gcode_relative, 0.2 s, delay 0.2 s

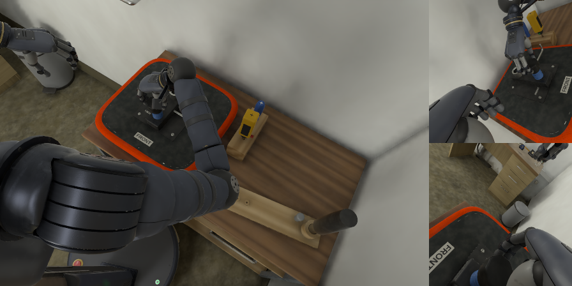R 463 -120 179, 0 0 -100, 24 97 0, 46, tips 14 16 124, 24 77 125, 6 77 125, -10 43 56, -22 41 51. L 440 131 300, 6 -9 -99, -54 84 -10, 61, tips 15 -9 125, 21 -85 126, 4 -85 125, -12 -86 122, -27 -88 109. Base. Camera 23 -361 902, 43 3 -90, 19 -98 6

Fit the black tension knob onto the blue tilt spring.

T1 G91 G1 X-0.2 Y0.4 Z-0.1 A0.0 B0.1 C-22.3 S31.5
T1 M100 (thumb) 1.1 0.1 -0.3
